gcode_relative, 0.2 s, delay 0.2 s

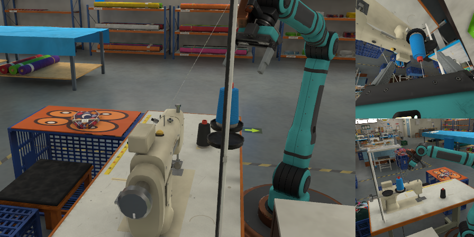R 550 120 449, 57 9 -82, -16 99 0, 110. Camera 1287 816 640, -55 -76 -33, -81 58 1

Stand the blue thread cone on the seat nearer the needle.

G4 P0
